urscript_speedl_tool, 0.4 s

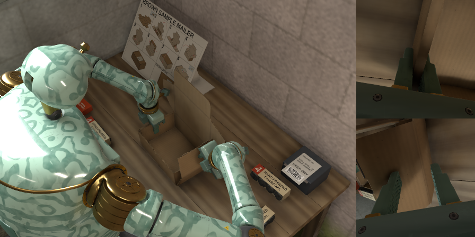R 47 1158 844, -28 82 50, 47 57 -67, 42. L -134 1236 1062, 6 100 5, 57 1 -82, 9. Base. Camera 1283, -3 74 67, 100 4 0

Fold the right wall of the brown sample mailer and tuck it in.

speedl(in_tool([-0.005, -0.053, 0.078, -0.06, 0.00, 0.00]), a=5) # right
rq_move(158) # right
speedl(in_tool([0.001, 0.001, 0.001, 0.00, 0.00, 0.00]), a=5) # left
rq_move(255) # left
set_base([0.000, 0.000, 0.000])
